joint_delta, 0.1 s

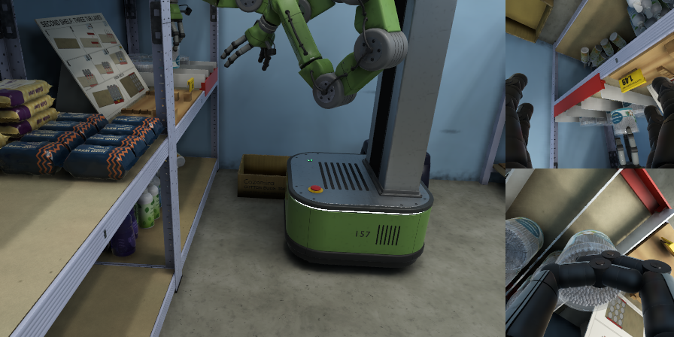R joints 8 58 35 19 124 143 -20, 685 -279 630, 1 0 -100, -72 69 0, 0, tips 18 27 95, 18 -4 118, -18 50 147, -18 -50 147. L joints -41 -23 56 112 132 133 27, 392 -85 610, 46 -43 -78, 79 59 13, 126, tips 18 74 147, 18 -74 147, -18 -74 147, -18 74 147. Torso joints 271. Base. Camera 296 1318 817, 4 -92 -39, -100 -5 3

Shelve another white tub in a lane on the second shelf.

R500500496489513477526500t500501506i500492490m500484500r500516500 L500503496502498503498500i500500500m500501500r500501500 B500500500
